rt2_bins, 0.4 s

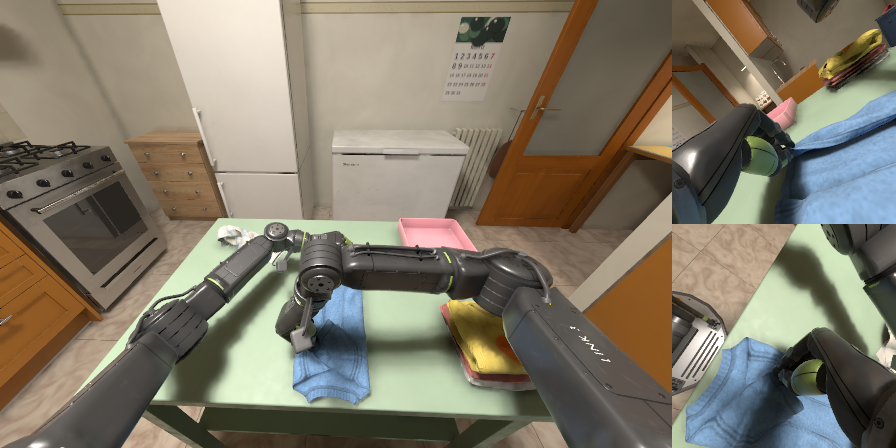R 341 59 837, -4 -36 -93, 11 93 -36, 0, tips 14 51 121, 22 49 125, 2 50 124, -13 51 122, -29 54 110. L 571 -26 836, 2 -61 -79, -4 79 -61, 0, tips 15 -42 123, 22 -53 126, 3 -49 124, -13 -52 122, -29 -54 110. Base. Camera 111 3 1310, 81 2 -58, 2 -100 0

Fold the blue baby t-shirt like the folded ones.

0 128 134 130 128 128 128 153 127 109 131 128 141 129 128 140 129 128 137 128 129 136 127 128 131 133 128 128 128 159 127 145 131 128 115 129 129 117 128 129 120 127 130 120 127 128 128 128
